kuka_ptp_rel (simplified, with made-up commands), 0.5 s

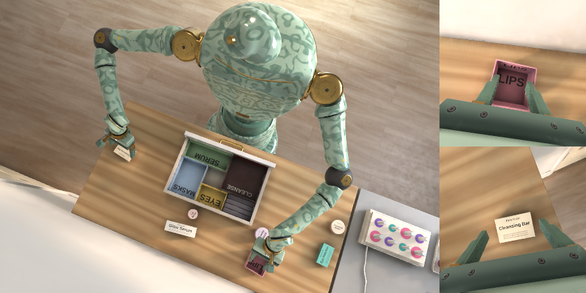R joints 54 80 -65 112 80 -71 -111, 462 -433 835, 33 -6 -94, -20 -98 0, 98. L joints 68 36 -64 72 67 -64 -136, 692 256 833, 57 -10 -82, -16 -99 0, 51. Torso joints 285. Base. Camera 609 74 2094, -23 -9 -97, -35 94 -1

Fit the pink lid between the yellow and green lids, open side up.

R: PTP_REL {A1 0.02, A2 -0.07, A3 0.00, A4 -0.06, A5 0.02, A6 -0.05, A7 -0.01}
L: PTP_REL {A1 2.12, A2 2.62, A3 -0.93, A4 20.35, A5 0.66, A6 -17.35, A7 22.72}
L: GRIP(53.8)
